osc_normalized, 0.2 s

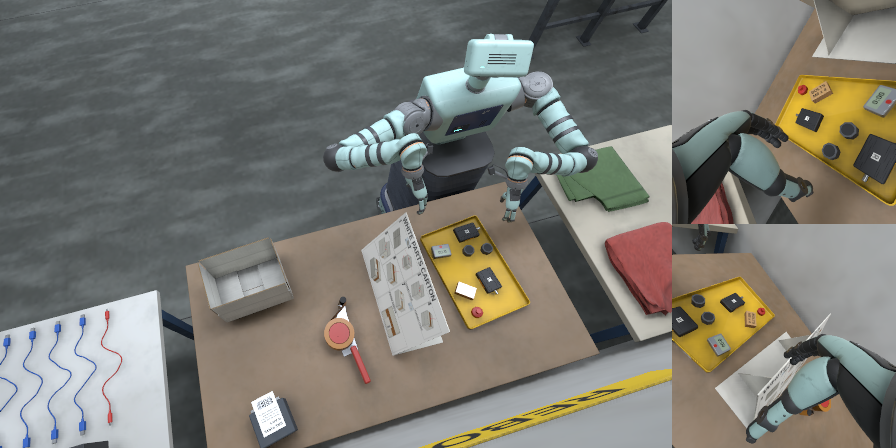R 353 -324 353, -18 -2 -98, 98 12 -18, 81, tips 13 -10 103, 18 89 104, 4 90 105. L 436 -6 252, -12 10 -99, -96 23 14, 56, tips 13 -6 105, 17 -75 106, 3 -76 105. Base. Camera 898 -721 1480, -42 10 -90, 27 96 -2

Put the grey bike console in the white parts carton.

[-0.002, -0.002, 0.000, 0.000, 0.000, 0.000, -1.00, 0.000, 0.000, 0.000, 0.000, 0.000, 0.000, 0.000, 0.000, 0.000, 0.015, -0.257, -0.124, 0.014, -0.016, 0.037, -0.64, 0.000, 0.000, 0.000, 0.000, 0.000, 0.000, 0.000, 0.000, 0.000, 0.000, 0.000, 0.000]
